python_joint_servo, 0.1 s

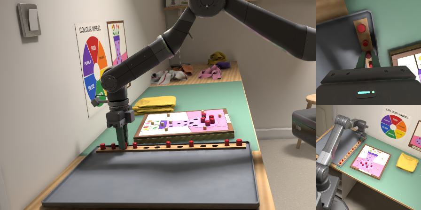R joints 11 70 47 0 63 15, 722 -200 30, 0 0 -100, -45 -89 0, 17. Torso joints 430. Base. Camera 733 960 420, -12 -97 -23, -98 14 -10
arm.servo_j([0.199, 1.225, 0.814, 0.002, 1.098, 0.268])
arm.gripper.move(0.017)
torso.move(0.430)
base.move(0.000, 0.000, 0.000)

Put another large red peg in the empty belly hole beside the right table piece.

arm.servo_j([0.199, 1.215, 0.815, 0.002, 1.108, 0.268])
arm.gripper.move(0.010)
